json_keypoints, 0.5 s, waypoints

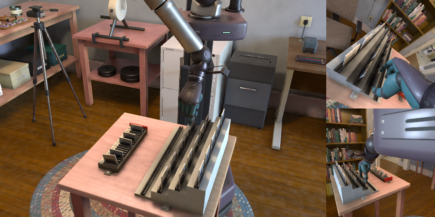R 420 -50 100, 1 0 -100, 94 -33 1, 34, tips 15 13 125, 15 80 125, 6 44 74, -10 40 66, -22 39 59. Base. Camera 1408 -150 720, -86 -1 -51, -2 100 2
{"arm": {"points": [419.7, -50.2, 219.5, 395.0, -41.2, 99.4, 445.9, -59.1, 99.7], "thumb": [15.1, 13.1, 124.5], "index": [15.0, 80.4, 125.4], "middle": [6.2, 43.7, 74.3], "ring": [-9.9, 40.4, 65.9], "little": [-21.7, 39.0, 59.2]}, "base": [0.0, 0.0, 0.000]}

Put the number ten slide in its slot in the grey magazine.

{"arm": {"points": [419.4, -49.8, 207.2, 398.0, -42.0, 87.0, 442.3, -57.6, 87.3], "thumb": [15.1, 16.7, 124.6], "index": [15.0, 75.4, 125.4], "middle": [6.3, 43.8, 73.7], "ring": [-9.9, 40.5, 65.8], "little": [-21.5, 39.0, 59.3]}}
